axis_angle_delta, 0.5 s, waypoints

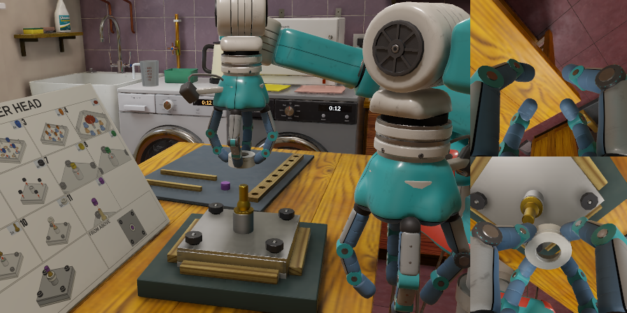R 442 -60 174, 0 -1 -100, -43 -90 1, 34, tips 0 -24 122, 23 0 122, 0 24 122, -24 0 122. L 380 303 144, 1 0 -100, -91 41 -1, 38, tips 0 26 123, 26 0 123, 0 -26 123, -26 0 123. Base. Camera 606 666 383, -20 -94 -27, -98 21 -1

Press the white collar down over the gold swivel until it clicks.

right position: 0.3 2.6 -1.2; rotation: 0.69 -0.72 0.06 0.3; gripper: 2.0; thumb: 0.0 2.4 -1.3; index: -3.4 0.0 -2.2; middle: 0.0 -3.4 -2.1; ring: 3.3 0.0 -2.0
left position: 0.0 0.0 0.0; gripper: 3.9; thumb: 0.0 0.0 0.0; index: 0.0 0.0 0.0; middle: 0.0 0.0 0.0; ring: 0.0 0.0 -0.1
base: 0.0 0.0 0.0
